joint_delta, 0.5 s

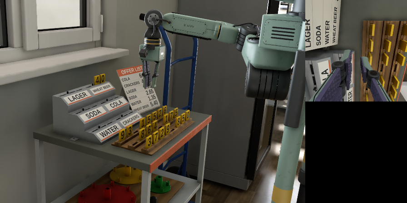R joints 65 100 -81 98 -79 97 -66, 722 -134 152, 1 0 -100, -99 -17 -1, 16. Torso joints 619. Base. Camera -98 968 485, 57 -77 -28, -80 -60 5

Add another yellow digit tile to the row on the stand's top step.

R655451470635461467471500
